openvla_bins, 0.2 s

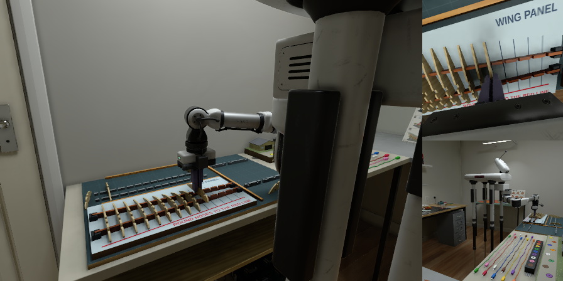R -45 149 725, 0 97 24, 86 -12 49, 4. Base. Camera 388, 0 -97 -24

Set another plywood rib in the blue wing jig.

128 131 129 128 128 128 0 128 128 128
